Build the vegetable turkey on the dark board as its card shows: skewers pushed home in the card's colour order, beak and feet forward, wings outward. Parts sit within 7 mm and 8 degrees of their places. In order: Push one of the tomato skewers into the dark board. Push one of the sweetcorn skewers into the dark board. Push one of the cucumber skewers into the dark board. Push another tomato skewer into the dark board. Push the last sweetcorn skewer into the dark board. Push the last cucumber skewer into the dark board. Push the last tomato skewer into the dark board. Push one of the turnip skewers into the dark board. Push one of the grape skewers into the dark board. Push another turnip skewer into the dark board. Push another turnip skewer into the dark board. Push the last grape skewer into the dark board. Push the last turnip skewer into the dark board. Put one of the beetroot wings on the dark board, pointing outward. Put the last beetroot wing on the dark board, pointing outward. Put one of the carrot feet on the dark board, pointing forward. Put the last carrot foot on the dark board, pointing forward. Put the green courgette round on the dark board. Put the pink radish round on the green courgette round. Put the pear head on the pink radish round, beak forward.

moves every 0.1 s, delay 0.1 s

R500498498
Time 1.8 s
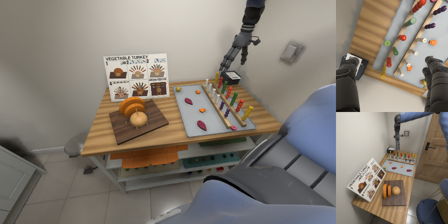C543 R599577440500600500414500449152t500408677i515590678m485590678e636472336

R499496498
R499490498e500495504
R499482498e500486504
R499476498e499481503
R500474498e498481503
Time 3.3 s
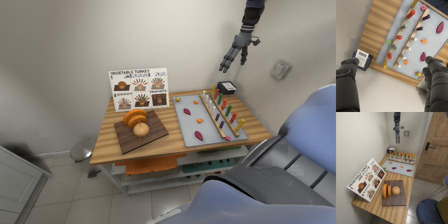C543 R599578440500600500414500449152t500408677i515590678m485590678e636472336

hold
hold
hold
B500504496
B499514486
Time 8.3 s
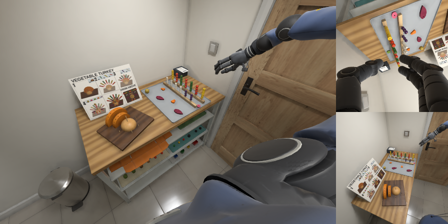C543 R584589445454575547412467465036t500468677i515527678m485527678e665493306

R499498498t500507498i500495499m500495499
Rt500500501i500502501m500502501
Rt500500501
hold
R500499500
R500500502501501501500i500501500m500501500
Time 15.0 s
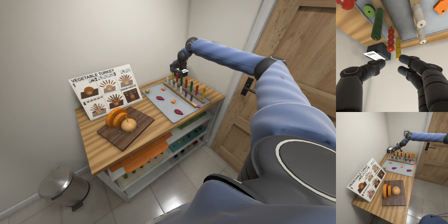C543 R519618515492568573401500489030t500473677i515526678m485526678e615561386

Re498485501
Re498484501
Re498484502
Re498485503
Re497487502
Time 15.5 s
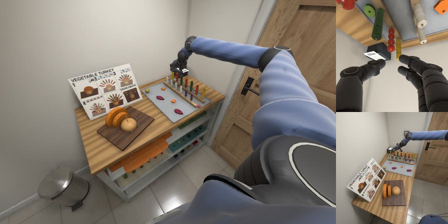C543 R519617515492568573401500489030t500473677i515526678m485526678e615551386

Re496486503
Re496487502
Re496484501
Re495485502
Re494484502
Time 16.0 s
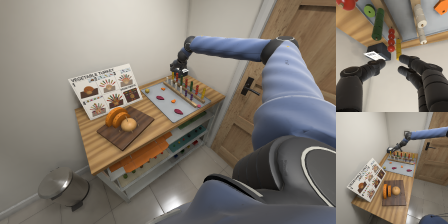C543 R519617515492568573401500489030t500473677i515526678m485526678e614542386

R500498498e494485502
Re493484502
Re493485502
Re492484502
Re491483502
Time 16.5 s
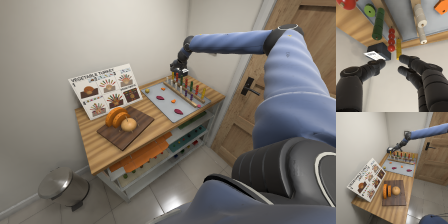C543 R519617515492568573401500489030t500473677i515526678m485526678e611533386

Re490483502
Re490484502
Re489483502
Re488482502
Re487483502
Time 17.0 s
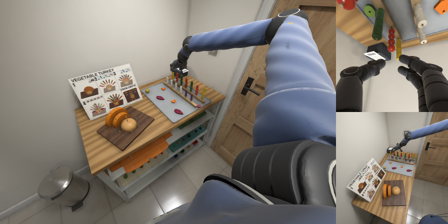C543 R519617515492568573401500489030t500473677i515526678m485526678e607522386

Re486483502
Re486482501
R500497499e486484501
Re490492502
hold
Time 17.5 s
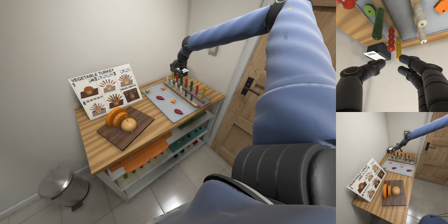C543 R519617515492568573401500489030t500473677i515526678m485526678e601510386

hold
R500498498
hold
hold
R500502499
R501507500500501499500e499514505
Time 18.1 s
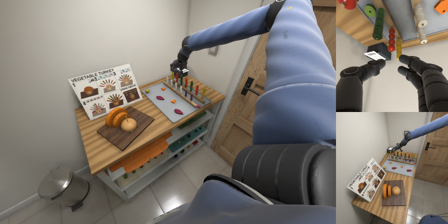C543 R519617515492568573401500489030t500473677i515526678m485526678e601510386

R501515501501501499500e502525507
R502524501502501498500e503533508
R502526503e502537509
R502522504501501499500t500502500i500498500m500498500e501532507
R501515504t500505500i500495500m500495500e499523505
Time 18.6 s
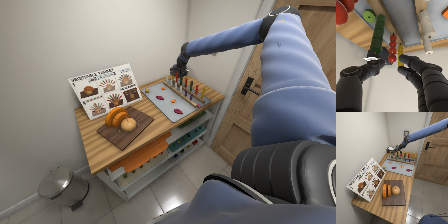C543 R520628516495568574400503491030t500473677i515526678m485526678e602522389

R499509502t500505500i500495500m500495500e499518504
R499503501t500505500i500495500m500495500e499513503
Rt500505500i500495500m500495500
Rt500505500i500495500m500495500
R500498498t500501500i500499500m500498500
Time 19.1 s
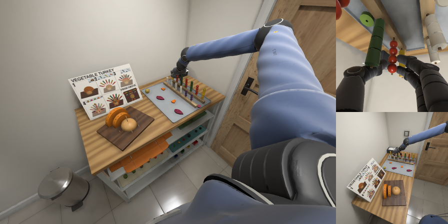C543 R520633518496567574400503491018t500479677i515520678m485519678e602529390

Rt500507497i500495498m500495498
Rt500516493i500488495m500488495
Rt500524488i500482492m500482492
Ri500482493
Rt500523489i500482493
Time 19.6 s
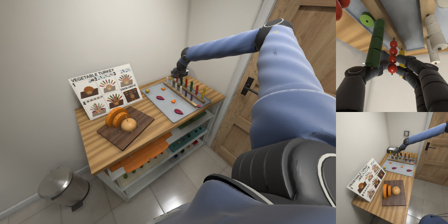C543 R520633518495567574400503491013t500482676i515518678m485517677e603529390

R500496499e501509501
R499493499e503510500
R499490498e503508500
R498482498e505509499
R499475498e508512498
